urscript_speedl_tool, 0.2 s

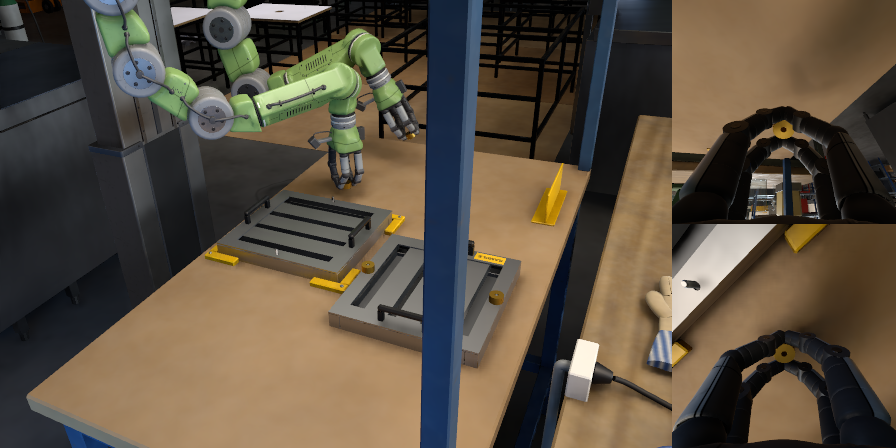R -10 675 1398, 0 100 0, -44 0 90, 0, tips 19 -4 146, 18 6 146, -18 5 145, -18 -5 145. L 160 609 1541, 47 88 -6, 20 -4 98, 0, tips 19 4 146, 18 -3 146, -18 -5 146, -18 2 146. Base. Camera 709, -3 49 87, 100 5 0

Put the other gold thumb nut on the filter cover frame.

speedl(in_tool([0.095, -0.063, -0.093, 0.01, 0.01, -0.57]), a=5) # right
rq_move(255) # right
set_thumb([0.000, 0.000, 0.000]) # right
set_index([0.000, 0.000, 0.000]) # right
set_middle([0.000, 0.000, 0.000]) # right
set_ring([0.000, 0.000, 0.000]) # right
speedl(in_tool([0.035, -0.078, -0.025, -0.03, 0.17, -0.25]), a=5) # left
rq_move(255) # left
set_thumb([0.000, 0.000, 0.000]) # left
set_index([0.000, 0.000, 0.000]) # left
set_middle([0.000, 0.000, 0.000]) # left
set_ring([0.000, 0.000, 0.000]) # left
set_base([0.000, 0.000, 0.00])
